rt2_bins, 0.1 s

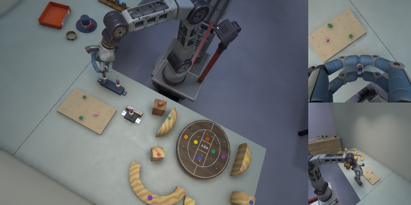R 719 -295 965, 32 -22 -92, -57 -82 0, 0, tips 18 -8 130, 18 6 130, -18 12 131, -18 -12 130. Base. Camera 1119 85 1781, -41 -8 -91, -45 89 12

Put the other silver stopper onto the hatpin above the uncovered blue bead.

0 128 128 124 128 128 128 255 128 128 128 128 128 128 128 128 128 128 128 128 128 128 128
